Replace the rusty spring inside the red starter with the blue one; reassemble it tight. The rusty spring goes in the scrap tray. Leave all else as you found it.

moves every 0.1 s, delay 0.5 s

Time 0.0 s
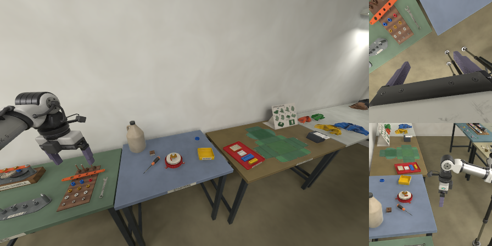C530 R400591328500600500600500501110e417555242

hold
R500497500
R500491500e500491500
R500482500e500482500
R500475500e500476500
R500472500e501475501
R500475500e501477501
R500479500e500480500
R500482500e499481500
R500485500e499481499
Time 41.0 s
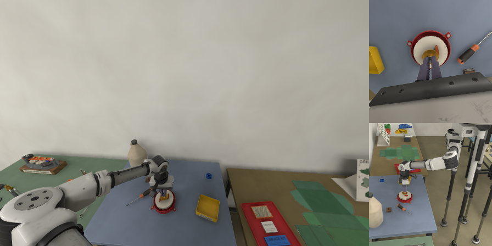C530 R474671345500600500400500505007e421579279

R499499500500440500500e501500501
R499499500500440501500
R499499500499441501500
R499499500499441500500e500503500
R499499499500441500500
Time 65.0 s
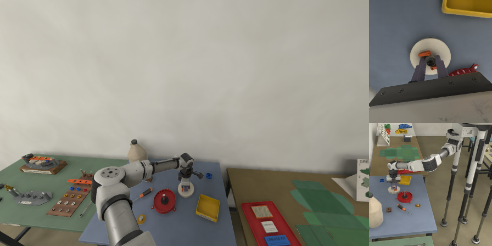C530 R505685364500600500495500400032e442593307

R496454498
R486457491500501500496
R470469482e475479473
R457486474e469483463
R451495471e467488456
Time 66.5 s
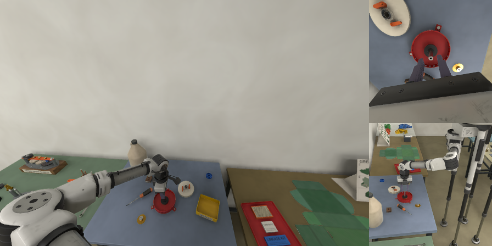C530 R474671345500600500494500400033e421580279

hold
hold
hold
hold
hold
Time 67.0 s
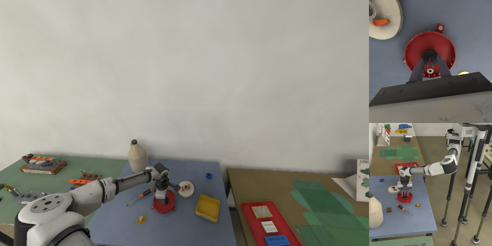C530 R474683345500600500494500400033e421587281

hold
hold
hold
R500502500
R500503500500500500467
R500503500
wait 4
R500499500
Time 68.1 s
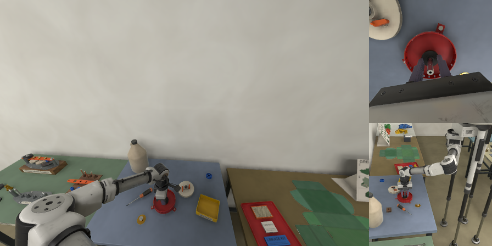C530 R474684345500600500494500400033e421588281

R500493500
R500485500
R500477500
R500472500e499482497
R500470500e499480496
R500471501e500482497
R501475507e501486500
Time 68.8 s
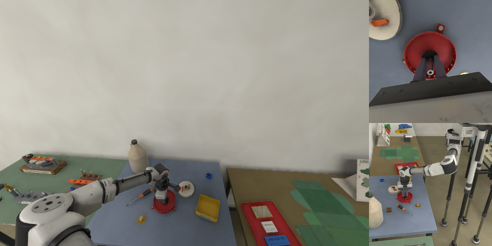C530 R474683345500600500494500400021e421588281

R502479517
R503489533
R504497547
R506502554e523510539
R506503555e526508539
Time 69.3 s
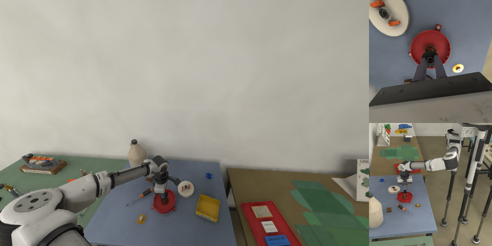C530 R474669345500600500494500400021e421579279

R505509550
R504518542
R502528527
R501535514e511520511
R500538505e507520506
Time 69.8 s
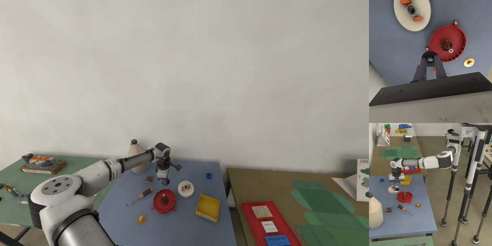C530 R475664363500600499494499400021e427580290

R500536501e505519503
R499528500e503516501
R500519500e502510500
R500512500e502507501
R500510499e501505500
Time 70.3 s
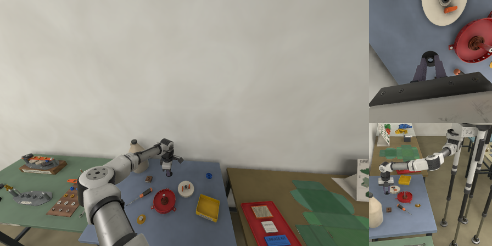C530 R477674381500600500494500400021e438589304

R500506500e502503502
hold
hold
hold
R500501500
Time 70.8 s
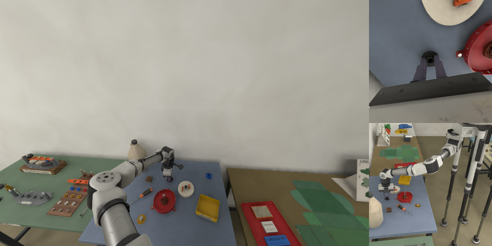C530 R477687381500600500494500400021e440596305

R500500500
hold
hold
R500500500500499500513
hold
hold
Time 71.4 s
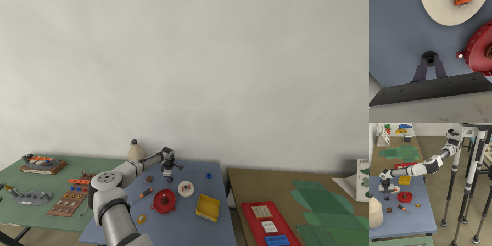C530 R477688381500600500494500400021e440596305

hold
hold
hold
R500493500
R499481500
R499467500
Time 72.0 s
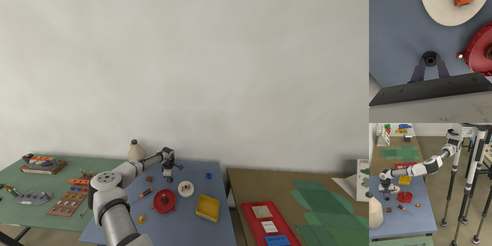C530 R477688381500600500495500400034e440596305

R500455499e493475495
R499453490500500500520e488471490
R497461475
R496476460e476479471
R496489451e474484465
R495497447e475487463
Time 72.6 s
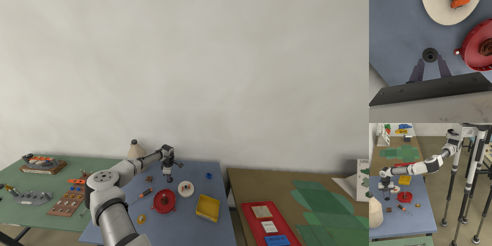C530 R477683381500600500495500400034e438593304

R495500446e476489461
R495506452e482495468
R497516463e487501476
R498526477
R499533490
